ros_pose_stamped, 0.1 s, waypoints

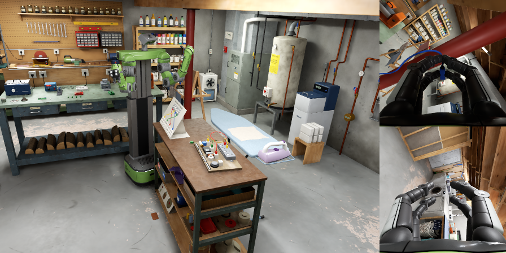R 579 -537 567, 90 -41 -11, 0 -24 97, 30, tips 18 -23 147, 18 23 147, -18 23 147, -18 -23 147. L 255 377 700, -85 52 -7, 20 44 87, 0, tips 18 3 146, 18 -6 146, -18 -10 146, -18 11 146. Base. Camera 2642 -1319 1091, -74 55 -39, 58 81 4
right_pose: {position: {x: 0.5793, y: -0.5374, z: 0.5672}, orientation: {x: 0.667, y: 0.330, z: 0.421, w: 0.519}}
right_gripper: {position: 0.0300}
right_thumb: {thumb_x: 0.0183, thumb_y: -0.0232, thumb_z: 0.1467}
right_index: {index_x: 0.0184, index_y: 0.0228, index_z: 0.1467}
right_middle: {middle_x: -0.0184, middle_y: 0.0230, middle_z: 0.1468}
right_ring: {ring_x: -0.0184, ring_y: -0.0227, ring_z: 0.1468}
left_pose: {position: {x: 0.2551, y: 0.3768, z: 0.6997}, orientation: {x: 0.186, y: -0.707, z: -0.494, w: 0.471}}
left_gripper: {position: 0.0000}
left_thumb: {thumb_x: 0.0185, thumb_y: 0.0033, thumb_z: 0.1461}
left_index: {index_x: 0.0184, index_y: -0.0056, index_z: 0.1461}
left_middle: {middle_x: -0.0184, middle_y: -0.0105, middle_z: 0.1458}
left_ring: {ring_x: -0.0184, ring_y: 0.0106, ring_z: 0.1455}
base: {forward: 0.0000, left: 0.0000, turn_left: 0.000}

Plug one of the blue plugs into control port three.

right_pose: {position: {x: 0.5795, y: -0.5325, z: 0.5689}, orientation: {x: 0.667, y: 0.330, z: 0.421, w: 0.519}}
left_pose: {position: {x: 0.2553, y: 0.3821, z: 0.6983}, orientation: {x: 0.185, y: -0.706, z: -0.494, w: 0.473}}
left_thumb: {thumb_x: 0.0188, thumb_y: -0.0268, thumb_z: 0.1251}
left_index: {index_x: 0.0184, index_y: 0.0362, index_z: 0.1137}
left_middle: {middle_x: -0.0184, middle_y: 0.0308, middle_z: 0.1157}
left_ring: {ring_x: -0.0184, ring_y: -0.0303, ring_z: 0.1162}
base: {forward: -0.0036, left: -0.0242, turn_left: 0.001}
